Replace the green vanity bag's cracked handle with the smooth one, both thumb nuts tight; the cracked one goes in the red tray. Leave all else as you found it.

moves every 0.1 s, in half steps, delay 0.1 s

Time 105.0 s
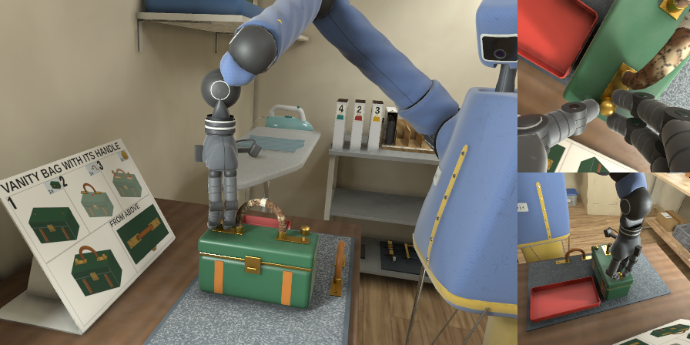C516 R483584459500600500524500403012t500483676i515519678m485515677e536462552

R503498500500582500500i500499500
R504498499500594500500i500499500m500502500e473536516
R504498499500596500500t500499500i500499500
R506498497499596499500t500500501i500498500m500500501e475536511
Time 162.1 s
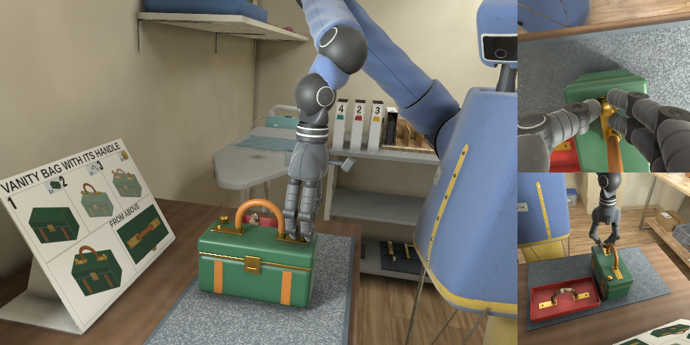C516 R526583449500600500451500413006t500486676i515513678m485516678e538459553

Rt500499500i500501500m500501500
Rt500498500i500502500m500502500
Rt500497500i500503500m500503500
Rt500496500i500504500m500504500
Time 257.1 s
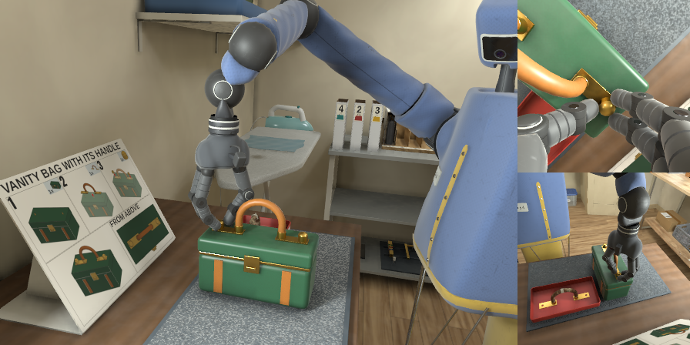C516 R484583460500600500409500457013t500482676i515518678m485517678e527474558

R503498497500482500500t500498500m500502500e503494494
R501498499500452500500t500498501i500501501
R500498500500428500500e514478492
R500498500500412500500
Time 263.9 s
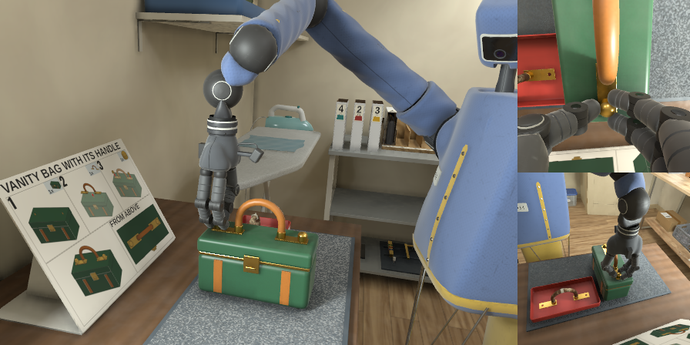C516 R484584460500600500455500411007t500485676i515514677m485516678e531468556

R504498496501586499500t500510496i500494498m500490496
R503498497501566499500t500506498i500496499m500494498e484522501
R503498497500532500500t500501500i500499500m500499500
Rt500499500i500501500m500501500
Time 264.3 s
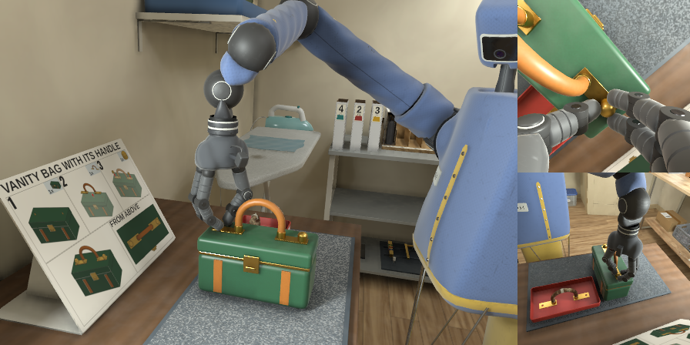C516 R484584460500600500411500455007t500485676i515513677m485515678e527474558

Rt500497500i500503500m500503500
R501498499t500496500i500504500m500503500
Ri500504500m500503500
hold
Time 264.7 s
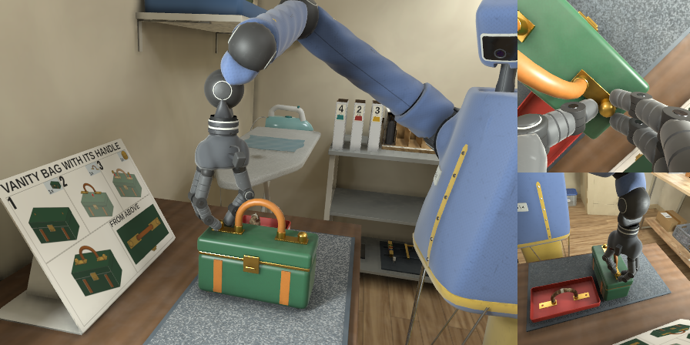C516 R484584459500600500409500458014t500481676i515516677m485519678e527474559

R501498499500488500500t500498500i500502500
R501498499500460500500i500502500
R503498500501432501500e514480489
R500498500501414501500t500499500
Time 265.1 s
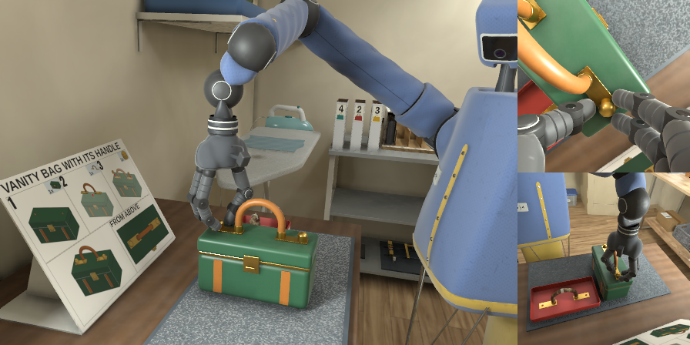C516 R484584460500600500420500440018t500479676i515519677m485520678e528473558

R500496500500406500500e520470486
R499498499500402500500i500501501
R499498499499406501500t500504501i500496501m500494500e523470483
R499498499499414501500t500504500
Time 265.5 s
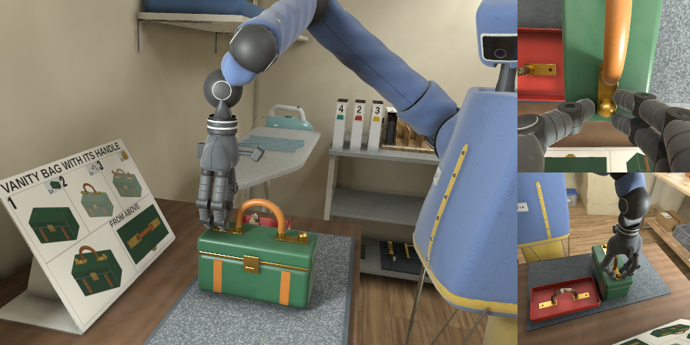C516 R484584460500600500481500402019t500478676i515520678m485520678e533466555

R500496500500430500500t500505500i500499500m500494500
R501500499500460500500t500502499i500497499m500499499
Rt500506498i500496498m500496498
Rt500507497i500495498
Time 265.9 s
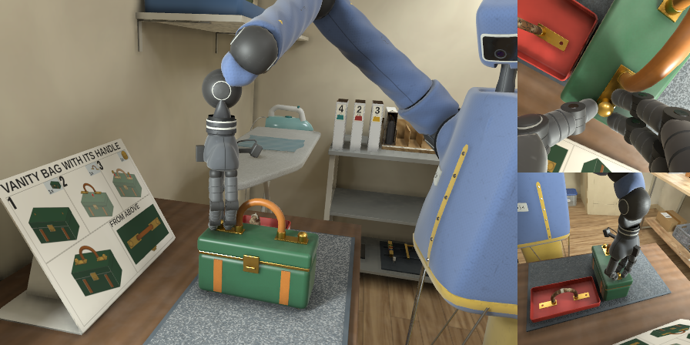C516 R483584460500600500523500403013t500481677i515518678m485515678e536462552

R503498497500506500500t500508497i500494498m500495498
R503498497500534500500t500508497m500494498
R503498497500566500500t500508497i500496499m500493498e482522510
R504498499500586500500t500509497
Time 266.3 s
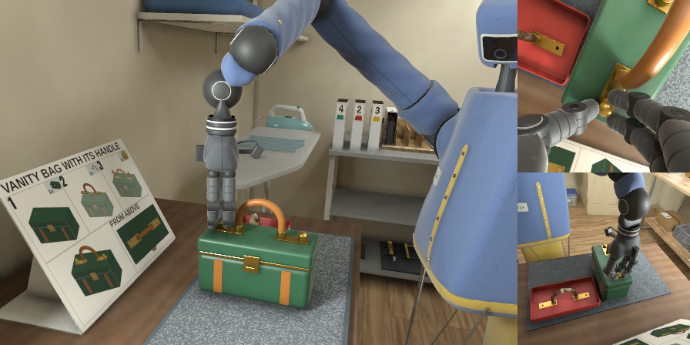C516 R483584460500600500505500400008t500483676i515513677m485514678e535463553

R506498497500594500500t500509496i500495498m500492497
R504498499501598499500t500510496i500494498m500491496e475536511
R504498496501598499500t500511496m500490496
R504498496500588500500
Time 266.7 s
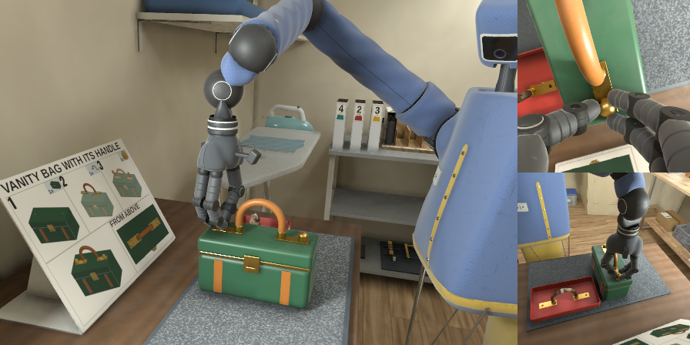C516 R484584460500600500437500422007t500484676i515513677m485514678e530469557

R504498496500576500500t500509496m500492497e482526504
R503498497501546499500t500503499i500498499m500497499
R503496497t500499500i500501500m500501500
Rt500498500i500502500m500502500
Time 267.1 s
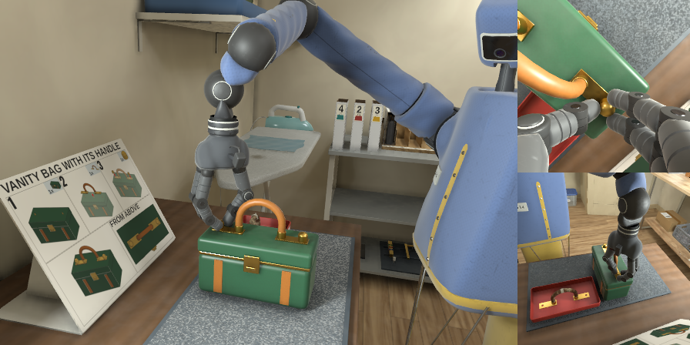C516 R484584459500600500409500458008t500484676i515514677m485515678e527474558

R501496499500496500500t500496500i500503500m500503500
R501498499500470500500i500503500m500503500
R500498500500440503500
R500498500500420503500e518474490
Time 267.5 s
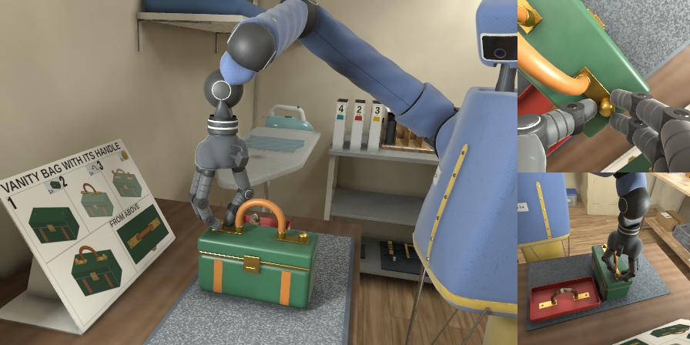C516 R484584460500600500417500444015t500480676i515517677m485518678e527474558

R500498500500408500500t500499500i500502500m500502500
R500498500500404500500t500499500e521470484
R499498499500402500500t500501500i500500501m500498500
R499498499500410500500t500504500i500497501m500495500
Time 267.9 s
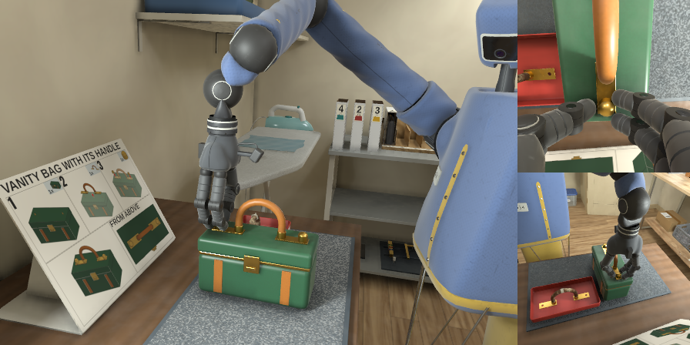C516 R483584460500600500473500404018t500479676i515519677m485520678e532467556

R499498499499422501500e518476484
R500498500499448501500t500504500i500495500m500495500
R501498499500478500500t500503499i500497499m500497499
Rt500508496i500494497m500493497
